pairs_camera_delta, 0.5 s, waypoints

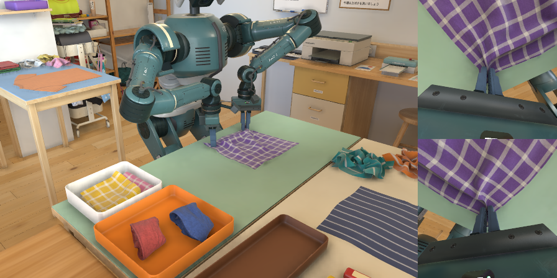R 16 13 1271, 6 90 44, 2 44 -90, 5. L 143 -47 1390, 0 94 34, -100 2 -5, 6. Base. Camera 565, -1 -91 -42

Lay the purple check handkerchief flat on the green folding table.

R: position x=-6 y=+3 z=-1 rotation rx=-0.2 ry=-0.1 rz=+0.5 grip=+12 | L: position x=+2 y=-3 z=+5 rotation rx=+0.3 ry=+0.1 rz=-0.2 grip=+12 | base forward=+0 left=+0 turn_left=+0.0
